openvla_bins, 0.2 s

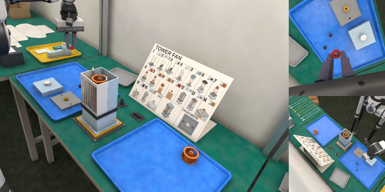R -337 -231 937, -13 82 56, -85 19 -49, 17. Base. Camera 607, 13 -82 -56

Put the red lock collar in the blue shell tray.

112 142 159 126 135 132 0 128 128 128
